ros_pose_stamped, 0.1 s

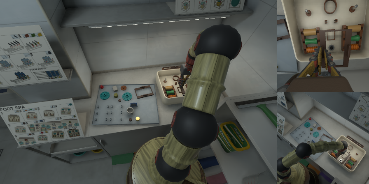R 387 -463 995, 0 1 -100, -44 -90 -1, 7. Base. Camera 37 146 1738, 50 -32 -81, -54 -84 0
pose: {position: {x: 0.3872, y: -0.4629, z: 0.9954}, orientation: {x: -0.975, y: 0.224, z: 0.000, w: 0.007}}
gripper: {position: 0.0069}
base: {forward: 0.0000, left: 0.0000, turn_left: 0.000}

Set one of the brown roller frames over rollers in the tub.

pose: {position: {x: 0.3744, y: -0.5189, z: 0.9957}, orientation: {x: -0.977, y: 0.215, z: 0.002, w: 0.004}}
gripper: {position: 0.0002}
